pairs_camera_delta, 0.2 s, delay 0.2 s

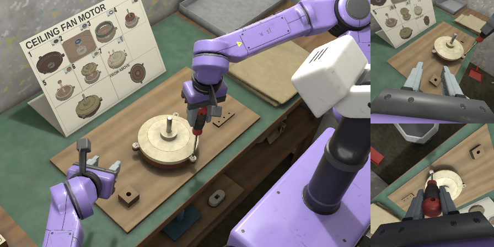R 35 -14 1179, -10 61 79, -92 24 -31, 33. L -183 97 1087, 15 -24 96, 97 21 -10, 42. Base. Camera 1924, 8 -65 -75

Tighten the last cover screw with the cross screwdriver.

R: position x=+0 y=+5 z=+6 rotation rx=-0.9 ry=+7.8 rz=+9.1 grip=-33 | L: position x=+0 y=+0 z=+0 | base forward=+0 left=+0 turn_left=+0.0
